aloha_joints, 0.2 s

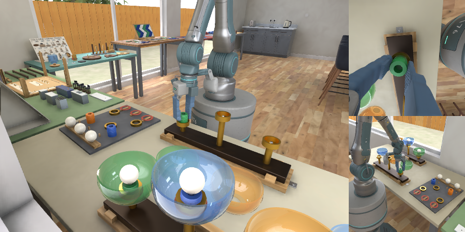R joints -28 9 139 -1 32 -64, 328 156 111, 0 -1 -100, -100 -5 0, 36. Torso joints 119. Base. Camera 737 805 484, -43 -79 -44, -88 47 1
[-0.491, 0.166, 2.426, -0.021, 0.551, -1.111, 0.40, 0.119, 0.000, 0.000, 0.000]

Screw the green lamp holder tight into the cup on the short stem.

[-0.507, 0.172, 2.418, -0.012, 0.543, -0.645, 0.30, 0.119, 0.000, 0.000, 0.000]
